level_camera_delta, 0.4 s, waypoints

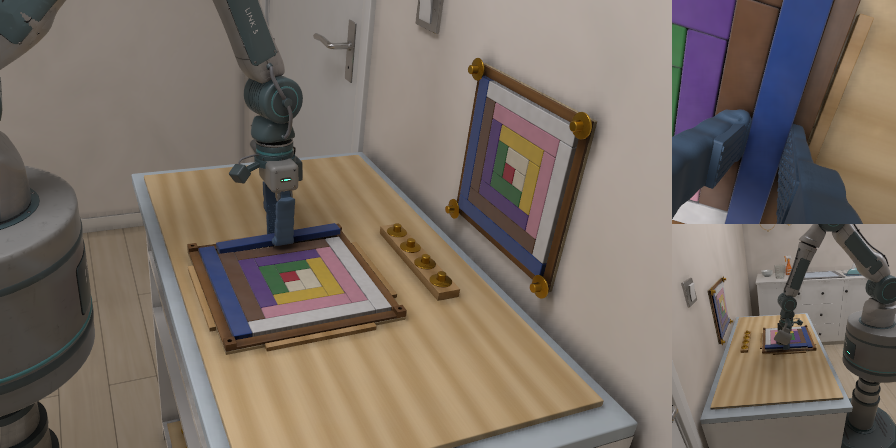R -67 606 1046, 5 100 -6, -37 7 93, 26. Base. Camera 1446, 3 49 87, 100 -6 0

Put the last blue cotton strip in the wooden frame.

R499502499500500500495 B500500500
